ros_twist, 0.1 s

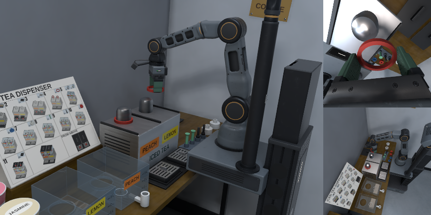R 447 32 301, 0 -1 -100, 70 -71 1, 79. Base. Camera -364 1324 733, 48 -81 -33, -85 -53 6

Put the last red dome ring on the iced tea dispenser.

twist: {linear: {x: 0.085, y: 0.162, z: -0.007}, angular: {x: 0.00, y: 0.00, z: 0.00}}
gripper: {position: 0.069}
cmd_vel: {linear: {x: 0.000, y: 0.000}, angular: {z: 0.00}}
